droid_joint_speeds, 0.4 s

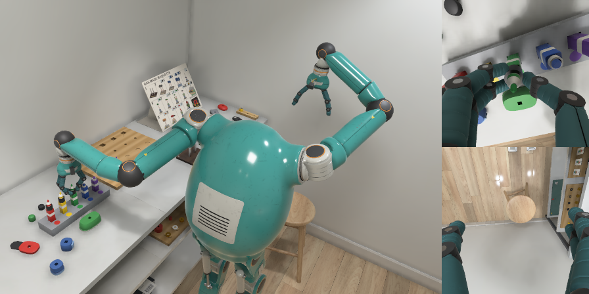R joints 116 51 -51 99 119 -115 -6, 361 -90 1234, 0 0 -100, 0 100 0, 126, tips 0 -75 146, 12 74 147, -12 74 147. L joints -63 14 81 88 -106 97 -110, -335 591 892, 1 0 -100, 94 -35 1, 14, tips 0 16 145, 12 -16 146, -12 -14 146. Torso joints 474. Base. Camera -1047 -433 1896, 74 39 -55, 52 -85 9

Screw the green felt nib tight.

[-0.02, 0.00, -0.01, 0.00, -0.01, 0.01, -0.01, 0.00, 0.000, 0.000, 0.000, 0.000, 0.000, 0.000, 0.000, 0.000, 0.000, -0.04, 0.01, -0.04, 0.01, 0.02, -0.02, -1.36, 1.00, 0.000, -0.002, -0.002, 0.000, 0.006, -0.003, 0.000, 0.000, 0.001, 0.002, 0.000, 0.000, 0.000]
